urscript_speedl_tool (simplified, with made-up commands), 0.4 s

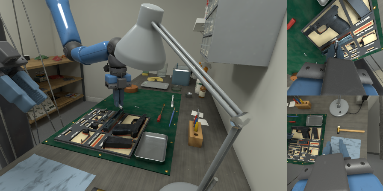R -225 133 304, 64 77 -2, -3 0 -100, 27. L -93 260 610, 1 100 1, -87 1 -50, 10. Base. Camera 374, 2 34 94, 100 -5 0

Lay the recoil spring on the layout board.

right: speedl(in_tool([0.000, 0.000, 0.000, 0.00, 0.00, 0.00]), a=5)
right: rq_move(180)
left: speedl(in_tool([0.120, 0.179, 0.070, 0.00, 0.01, 1.12]), a=5)
left: rq_move(255)
set_base([0.000, 0.000, 0.000])
